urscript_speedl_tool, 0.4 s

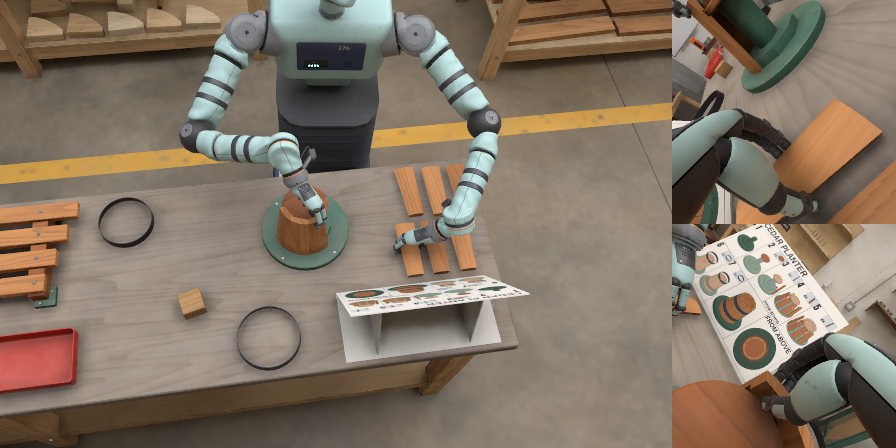R 11 1387 709, 12 96 -24, 54 -27 -80, 12, tips 14 27 105, 18 52 104, 4 51 105. L 277 1545 708, -3 100 -1, 99 3 15, 50, tips 13 -6 105, 17 -70 106, 3 -69 106. Base. Camera 2381, 4 89 45, 100 -4 0

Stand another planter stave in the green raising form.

speedl(in_tool([0.001, -0.001, -0.002, -0.01, 0.00, 0.00]), a=5) # right
rq_move(193) # right
set_thumb([0.000, -0.019, 0.001]) # right
set_index([0.000, 0.016, 0.001]) # right
set_middle([0.000, 0.014, 0.001]) # right
speedl(in_tool([0.000, 0.000, 0.000, 0.00, 0.00, 0.00]), a=5) # left
rq_move(107) # left
set_thumb([0.000, -0.003, 0.000]) # left
set_index([0.000, -0.005, 0.000]) # left
set_middle([0.000, 0.001, 0.000]) # left
set_base([0.000, 0.000, 0.000])
